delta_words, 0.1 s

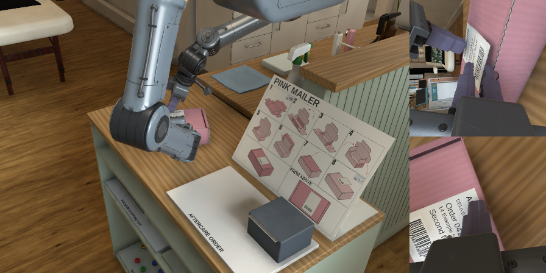R -113 717 1233, -39 91 11, 5 -10 99, 0. L -89 716 1116, -13 34 93, 5 94 -34, 12. Base. Camera 801, 0 56 83, 100 -1 0

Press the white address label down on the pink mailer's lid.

R left 1 down 2 tipaway 0 L right 2 down 4 near 19 tipaway 0
